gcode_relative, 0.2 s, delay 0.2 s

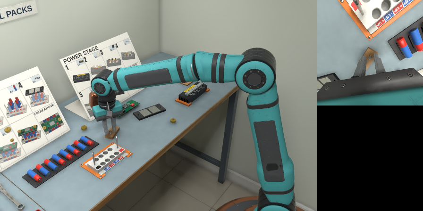R 358 639 35, 0 0 -100, -34 94 0, 23. Camera -718 566 850, 83 -10 -55, -13 -99 -1

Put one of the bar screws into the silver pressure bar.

G91 G1 X-0.3 Y0.7 Z-0.6 A0.0 B0.0 C0.0 S0.2
